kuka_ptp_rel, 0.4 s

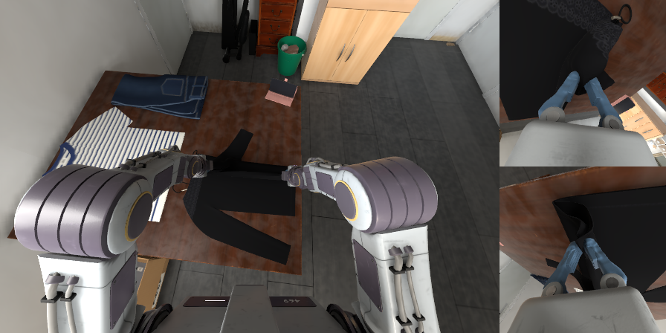R joints 126 -12 0 110 -8 5 -78, 426 -154 691, 35 9 -93, -94 2 -34, 4. L joints 135 -14 -3 110 -12 -3 -74, 442 164 745, 35 -7 -93, 94 6 34, 6. Torso joints 312. Base. Head 0 69. Camera 216 0 1329, 36 0 -93, 0 -100 0

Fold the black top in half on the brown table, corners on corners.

R: PTP_REL {A1 -0.07, A2 -0.14, A3 0.13, A4 -0.43, A5 0.15, A6 -0.17, A7 0.24}
R: GRIP(0.0)
L: PTP_REL {A1 -0.10, A2 0.17, A3 -0.21, A4 -0.45, A5 -0.05, A6 -0.31, A7 -0.17}
L: GRIP(6.8)
SET_base({forward -73.8, left -44.5, turn_left 6.00})
